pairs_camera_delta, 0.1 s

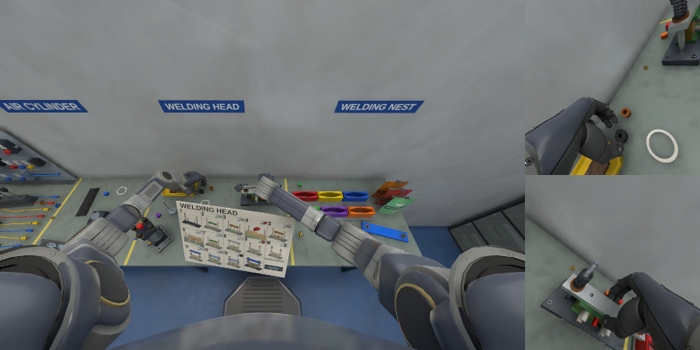R -1 72 835, 1 57 82, -1 -82 57, 25, tips 15 27 124, 23 66 125, 6 66 125, -10 43 56, -22 42 51. L -324 69 903, 0 58 81, -50 70 -50, 34, tips 15 -22 125, 24 -72 126, 6 -71 125, -10 -40 67, -22 -39 60. Base. Head 0 54. Camera 821, 0 -58 -81

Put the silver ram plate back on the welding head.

R: position x=+0 y=+2 z=+4 grip=-14 thumb thumb_x=+0 thumb_y=+10 thumb_z=-3 index index_x=+0 index_y=-6 index_z=-2 middle middle_x=+0 middle_y=-6 middle_z=-2 ring ring_x=+0 ring_y=+0 ring_z=+0 little little_x=+0 little_y=+0 little_z=+0 | L: position x=+0 y=+0 z=+0 rotation rx=+0.0 ry=-0.1 rz=+0.0 grip=+1 thumb thumb_x=+0 thumb_y=+0 thumb_z=+0 middle middle_x=+0 middle_y=+0 middle_z=+0 ring ring_x=+0 ring_y=-1 ring_z=+0 little little_x=+0 little_y=+0 little_z=+0 | base forward=+0 left=+0 turn_left=+0.0
